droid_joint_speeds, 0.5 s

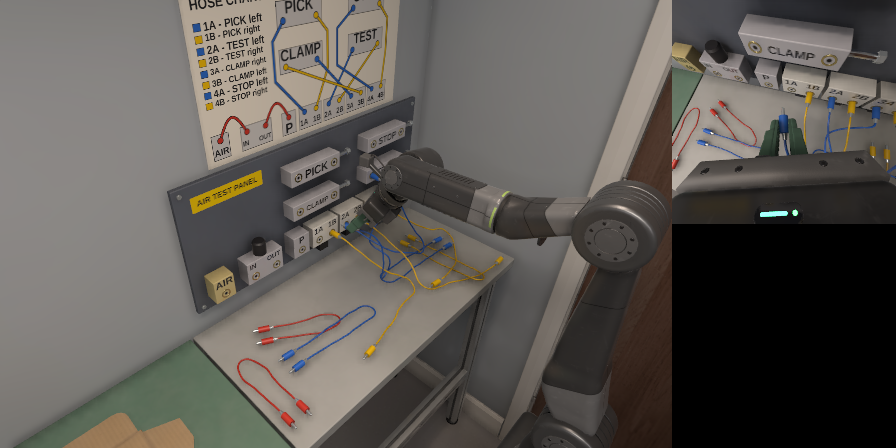R joints -4 15 75 12 54 -19, 614 6 206, 58 20 -79, 32 -95 0, 12. Torso joints 219. Base. Camera 33 640 804, 58 -58 -57, -70 -71 0

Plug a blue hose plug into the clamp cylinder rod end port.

[-0.01, 0.20, -0.31, -0.43, 0.07, 0.72, 1.00, 0.000, 0.000, 0.000, 0.000]
